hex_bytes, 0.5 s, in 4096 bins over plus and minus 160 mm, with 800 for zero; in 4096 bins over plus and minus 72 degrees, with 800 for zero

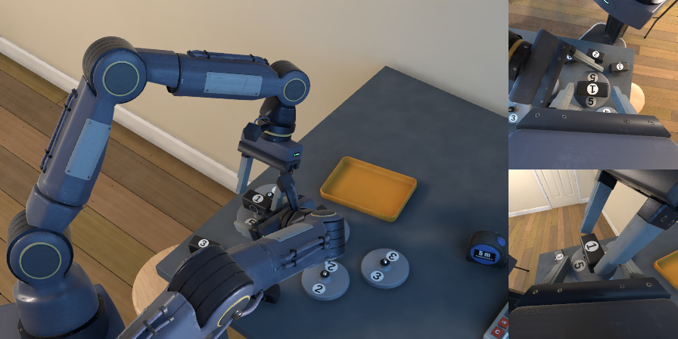R -115 1194 1082, -52 48 70, 80 0 59, 89. L -115 1154 1092, -31 86 -39, -79 -1 62, 72. Camera 2162, -8 70 71, 99 11 0

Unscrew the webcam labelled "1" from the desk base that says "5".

8008008008008008005617EF7FE81C800804800929
